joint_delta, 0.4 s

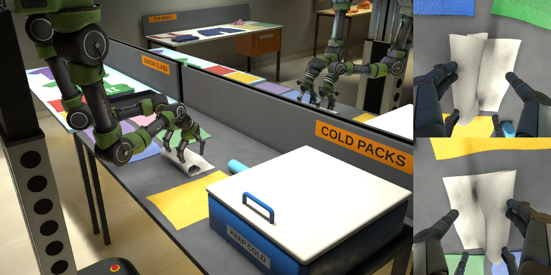R joints -22 3 96 -16 -62 -156, 525 -69 865, 0 0 -100, -100 -1 0, 85, tips 0 -52 145, 12 51 147, -12 50 147. L joints -23 4 95 -16 -62 -154, 529 61 864, 0 0 -100, 100 1 0, 86, tips 0 52 145, 12 -51 146, -12 -52 147. Torso joints 703. Base. Camera -240 -1343 1644, 50 75 -42, 82 -57 -4

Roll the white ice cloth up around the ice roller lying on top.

R516547443510513486499t500500500i500499500m500500500 L516544445508516486499t500500500i500501501m500502499 B500500500
